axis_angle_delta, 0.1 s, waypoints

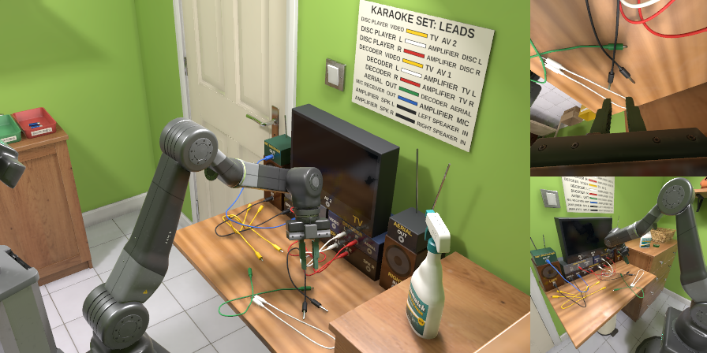R 520 -220 922, -30 -32 -90, 75 -66 -1, 21. Base. Camera -393 -850 1822, 66 57 -49, 65 -76 -1

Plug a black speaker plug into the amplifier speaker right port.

position: -2.3 -0.7 -5.2; rotation: -0.03 -0.02 -1.00 15.3
base: 0.0 0.0 0.0
